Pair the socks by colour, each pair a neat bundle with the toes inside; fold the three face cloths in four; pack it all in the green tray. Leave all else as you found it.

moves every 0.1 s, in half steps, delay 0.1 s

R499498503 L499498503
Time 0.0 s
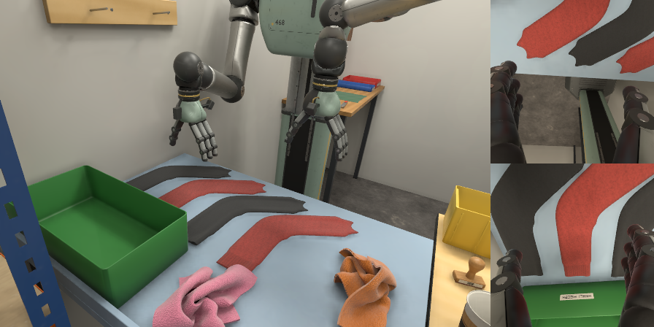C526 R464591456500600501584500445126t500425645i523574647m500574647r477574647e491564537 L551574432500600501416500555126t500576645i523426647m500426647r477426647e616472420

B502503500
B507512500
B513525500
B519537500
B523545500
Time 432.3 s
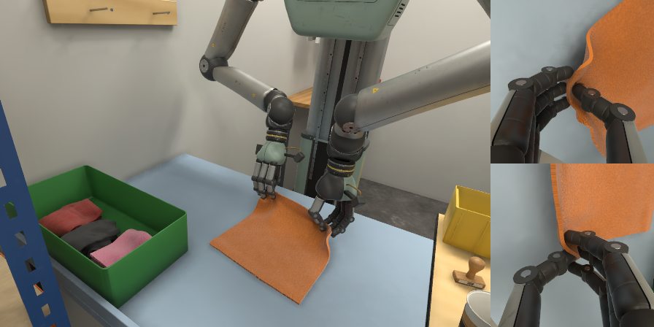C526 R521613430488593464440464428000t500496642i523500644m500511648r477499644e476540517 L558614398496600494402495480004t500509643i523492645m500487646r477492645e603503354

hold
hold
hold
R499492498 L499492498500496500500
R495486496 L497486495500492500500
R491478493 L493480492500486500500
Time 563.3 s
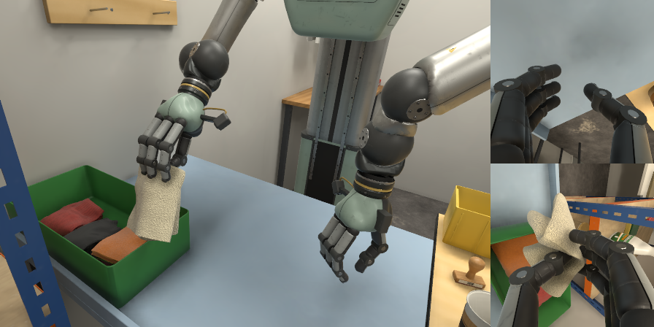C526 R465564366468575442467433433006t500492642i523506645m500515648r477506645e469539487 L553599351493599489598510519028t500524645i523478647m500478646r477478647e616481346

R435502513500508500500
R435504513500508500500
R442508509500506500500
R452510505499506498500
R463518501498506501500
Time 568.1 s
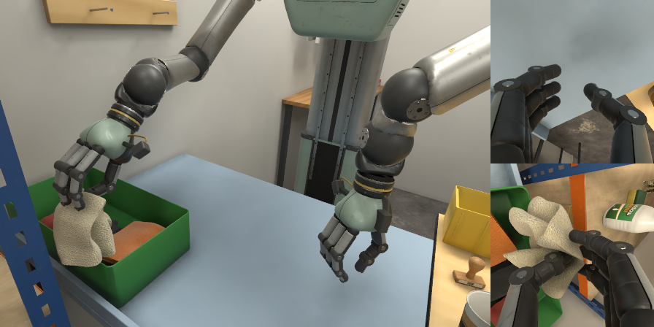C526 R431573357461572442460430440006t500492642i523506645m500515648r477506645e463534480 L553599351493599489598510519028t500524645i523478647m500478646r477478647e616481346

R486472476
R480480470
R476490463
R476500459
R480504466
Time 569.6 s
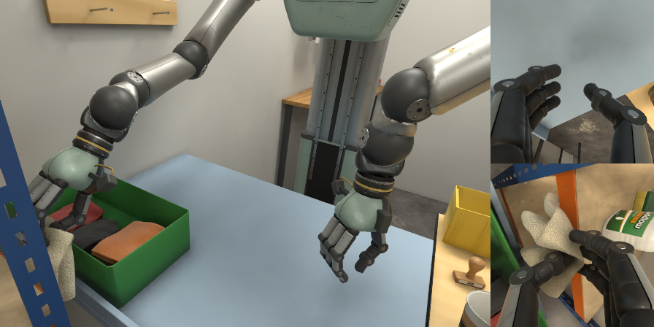C526 R423584343463574444459433438006t500492642i523506645m500515648r477506645e465529464 L553599351493599489598510519028t500524645i523478647m500478646r477478647e616481346

R500502504
hold
hold
hold
hold
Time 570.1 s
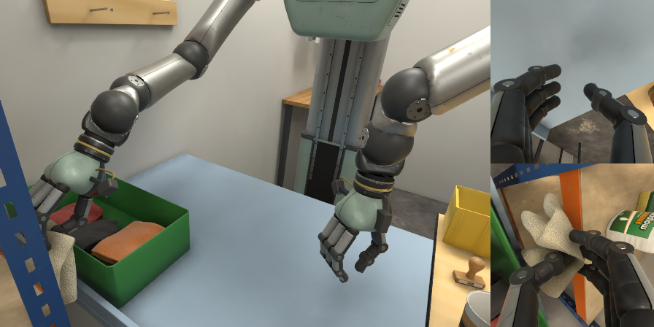C526 R423585343463574444459433438006t500492642i523506645m500515648r477506645e465529463 L553599351493599489598510519028t500524645i523478647m500478646r477478647e616481346

hold
R499502505
R499508510
R499514514
R500516516
R504516519
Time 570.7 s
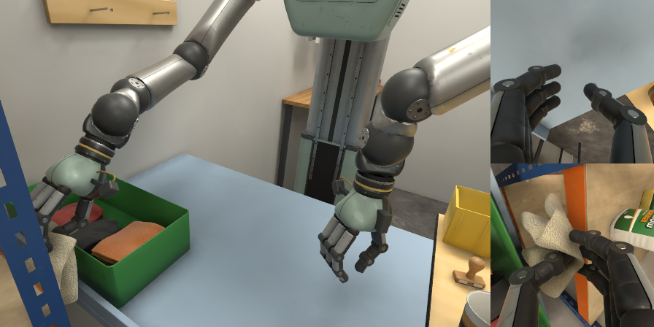C526 R423586344463574444459433438006t500492642i523506645m500515648r477506645e465530465 L553599351493599489598510519028t500524645i523478647m500478646r477478647e616481346

R508516518
R512514521502500499500
R512510521e497502511
R515508521
R519508524501500497500
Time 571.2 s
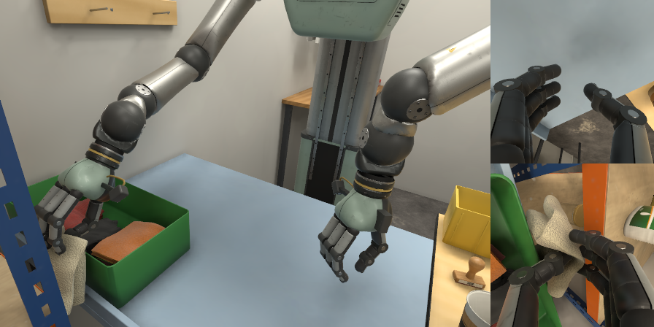C526 R425591349463575445459433438006t500492642i523506645m500515648r477506645e465532469 L553599351493599489598510519028t500524645i523478647m500478646r477478647e616481346

R521506524
R519504524
R520506526502502499500
R519504524503502498500t500511495
R519504524503500498500
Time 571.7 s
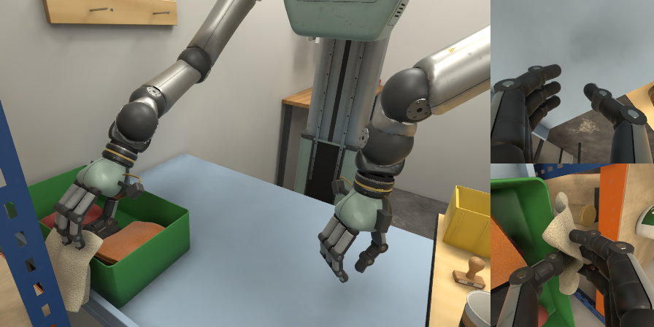C526 R430593355464576445458434437006t500492642i523506645m500515648r477506645e466535475 L553599351493599489598510519028t500524645i523478647m500478646r477478647e616481346

R519504524503500498500
R521506524505500497500i500496498
R520506523505500497500
R519506524505500497500
R517502520505500497500
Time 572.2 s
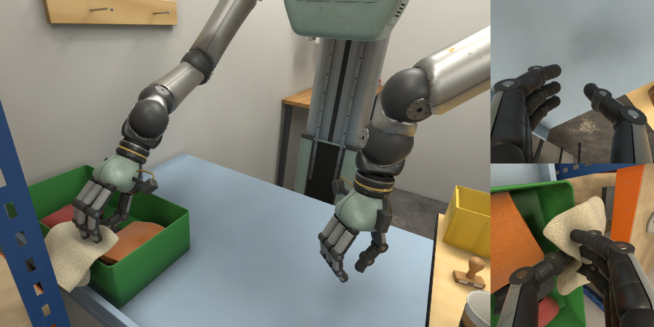C526 R434594360465578448457437435006t500491643i523507645m500515648r477506645e467537480 L553599351493599489598510519028t500524645i523478647m500478646r477478647e616481346

R514502515
R511500510502500499500
R504500507502500499500
hold
R501498502
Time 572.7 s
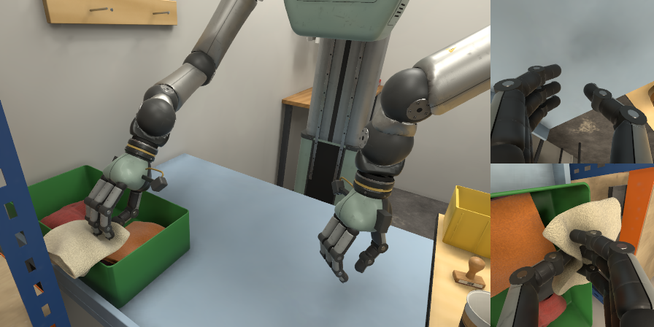C526 R438595364467580450456440433006t500491643i523506645m500515648r477506645e468538482 L553599351493599489598510519028t500524645i523478647m500478646r477478647e616481346

hold
hold
hold
hold
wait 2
R503500505502500499500
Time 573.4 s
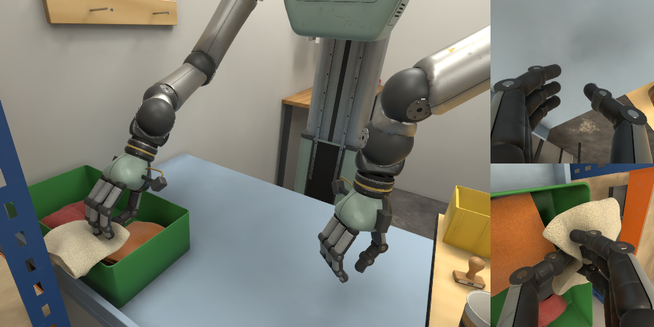C526 R438595364467580450456440433006t500491643i523506645m500515648r477506645e468538482 L553599351493599489598510519028t500524645i523478647m500478646r477478647e616481346

R507502508
R512506512503500498500
R511508514505500497500
R514508515506500494500
R515510517506500494500
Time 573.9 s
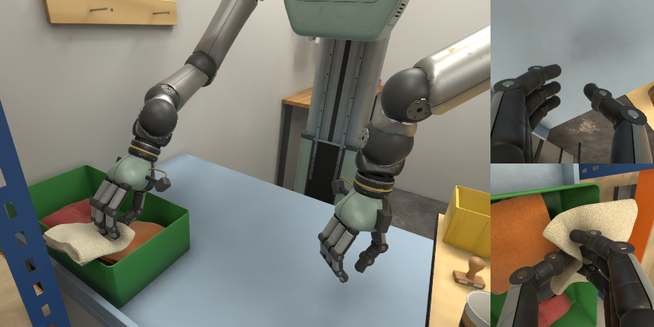C526 R440597366468582452455443432006t500491643i523506645m500515648r477506645e469538483 L553599351493599489598510519028t500524645i523478647m500478646r477478647e616481346

R516510519507500496500
R513508518507500496500
R513508518507500496500
R513508518507500496500
R516508519510500494500
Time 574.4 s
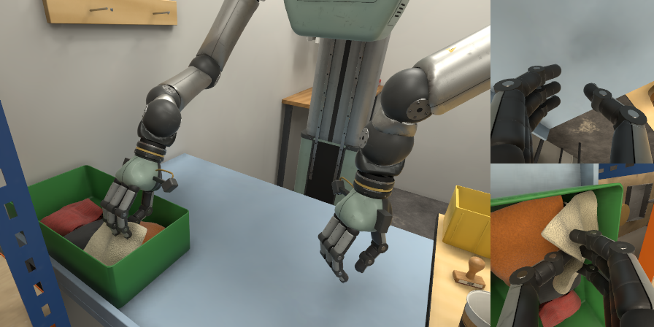C526 R444600371472586458452449428006t500491643i523506645m500515648r477506645e472540484 L553599351493599489598510519028t500524645i523478647m500478646r477478647e616481346

R516506519512500493500e511504487
R515506517512500493500
R511506519512500493500
R514508520511500491500
R513508518511500491500
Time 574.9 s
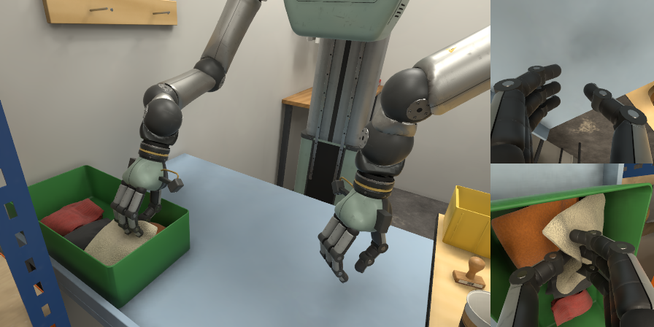C526 R448603376478592467450460423006t500491643i523506645m500515648r477506645e476542482 L553599351493599489598510519028t500524645i523478647m500478646r477478647e616481346

R512510516514500492500
R510510517515502491500
R510510517515502491500r500497499
R509510515515500491500
R507508512512500493500
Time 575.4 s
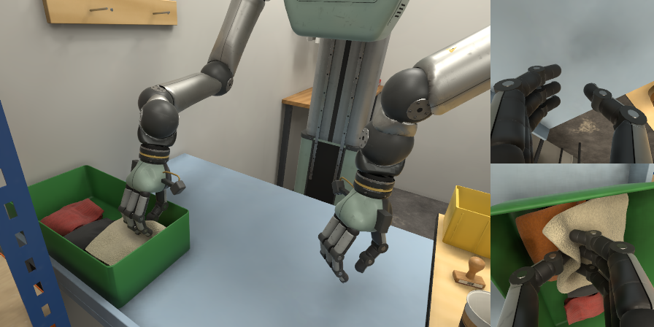C526 R451606380486597479446475419006t500491644i523506645m500514647r477506645e482543476 L553599351493599489598510519028t500524645i523478647m500478646r477478647e616481346

R504506511510500494500
hold
hold
hold
hold
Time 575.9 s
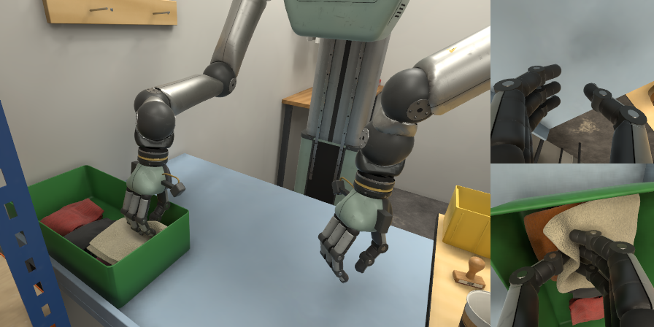C526 R452607382489598484446481418006t500490644i523506645m500514647r477505645e484543472 L553599351492599489598510519028t500524645i523478647m500478646r477478647e616481346

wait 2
Rt500511495i500497499m500489496r500498499
R500498500t500505497i500501500m500492497r500501500
R499498498t500496501i500507502m500499499r500508502
R497498499t500496501i500506502m500498500r500507502
R497498499t500493501i500510502m500501500r500510502
R497498499t500496500i500507501m500498499r500507501
R499498498t500493500i500509501m500502499r500509501
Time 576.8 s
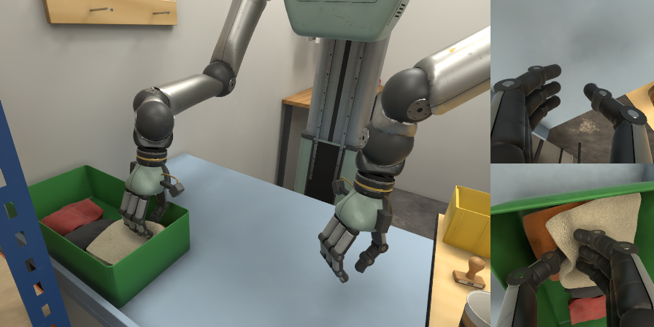C526 R452607381489598484446481418013t500485645i523512646m500516648r477512646e484543472 L553599351492599489598510519028t500524645i523478647m500478646r477478647e616481346

R499498498t500497500i500505501m500499499r500505501
R499498498t500494499i500506500m500503499r500508500
R497498499t500498500i500501500r500503500
R497498499t500497499i500503499m500507499r500503499
R497498499t500496500i500504500m500509500r500503500
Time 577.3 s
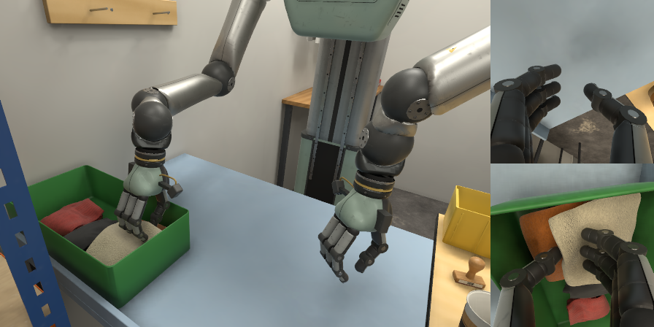C526 R451607380489598485446481418022t500478645i523520647m500518646r477521647e483542471 L553599351493599489598510519028t500524645i523478647m500478646r477478647e616481346

Rm500507500
Rm500503501
R501498502m500500501
hold
Rm500499500
hold
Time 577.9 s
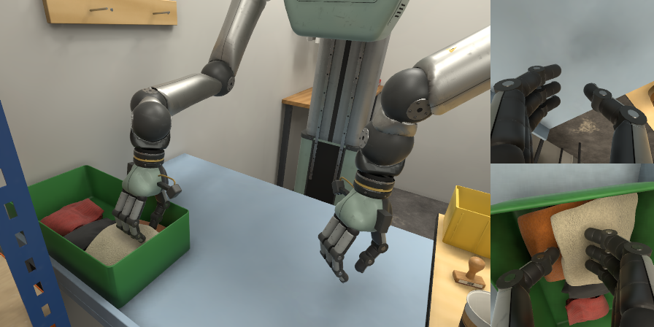C526 R451606380489598485446481418032t500474645i523524647m500524647r477523647e483542470 L553599351492599489598510519028t500524645i523478647m500478646r477478647e616481346

R501496502
R501490502
R502484503498500501500
R504478507497500502500
R507474512495500503500
R511470514493500504500
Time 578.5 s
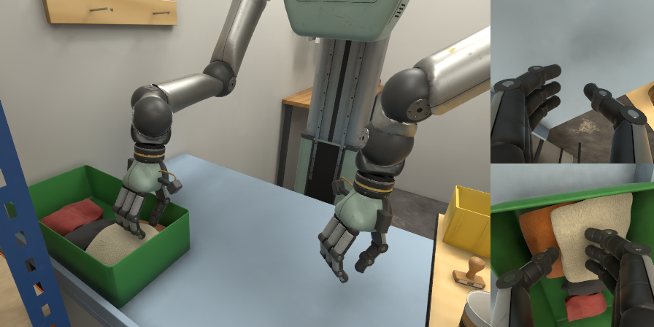C526 R451604380489598483446480418032t500474645i523524647m500524647r477524647e484543471 L553599351493599489598510519028t500524645i523478647m500478646r477478647e616481346

R513470518490500506500
R514468515486500508500
R512468512485500509500
R511468507485500509500
R514466504485500509500
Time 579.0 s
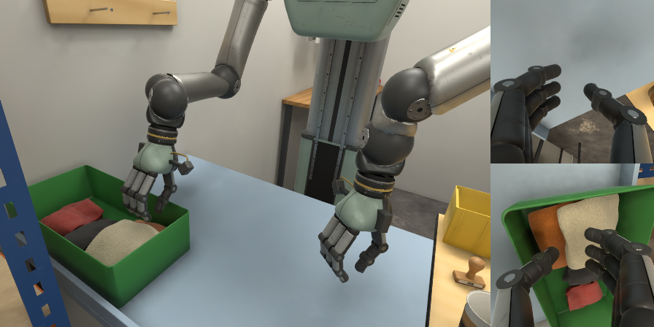C526 R454595383482595473448468421032t500474645i523524647m500524647r477524647e487546481 L553599351492599489598510519028t500524645i523478647m500478646r477478647e616481346

R514466501485500509500
R517468501486500508500
R516472500488500507500e465488528
R518476499488500507500e464486521
R513478499491500505500e470488516
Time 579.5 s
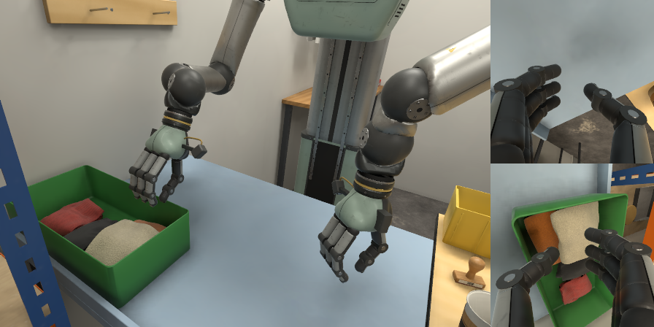C526 R458587383475589461451454426032t500474645i523524647m500524647r477524647e481545491 L553599351493599489598510519028t500524645i523478647m500478646r477478647e616481346

R511484498493500504500e482492508
R506490499e490496503
hold
hold
hold
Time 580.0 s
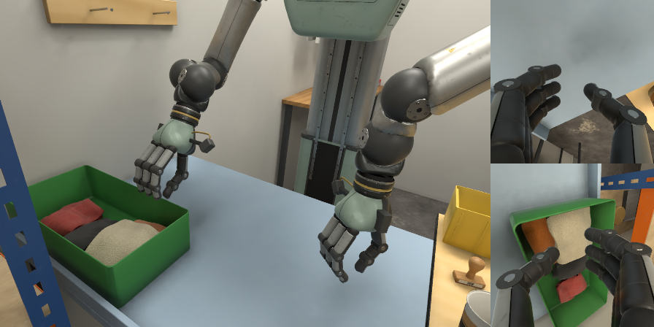C526 R460583382471586457452448429032t500474645i523524647m500524647r477524647e476543494 L553599351493599489598510519028t500524645i523478647m500478646r477478647e616481346

R509498504499498498500t500497500i500504500m500503500r500504500 L502496503499506498500t500504500i500496500m500496500r500496500
R519498505499496498500t500493500i500507500m500507500r500507500 L503492505497512499500t500507500i500493500m500493500r500493500
R530496508496494498500t500490500i500510500m500510500r500510500 L506490506497518499500t500510500i500490500m500490500r500490500
R537496511495494496500t500488500i500511500m500512500r500511500 L508488505498524497500t500512500i500489500m500489500r500489500
R542498512495492496500t500487500i500512500m500512500r500512500 L507486508498528497500t500513500i500488500m500488500r500488500
